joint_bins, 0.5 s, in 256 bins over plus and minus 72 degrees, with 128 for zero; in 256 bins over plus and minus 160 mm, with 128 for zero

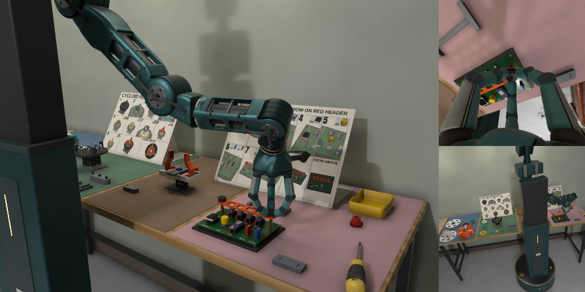R joints 85 41 48 38 -102 74, 188 -478 63, -1 0 -100, -90 -43 0, 17, tips 0 -17 152, 14 8 152, -14 8 152. Torso joints 737. Base. Camera -537 -793 414, 82 52 -24, 53 -85 -2

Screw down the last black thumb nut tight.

127 107 167 122 163 200 3 128 132 127 124 126 125 132 126 125 128 128 128 128
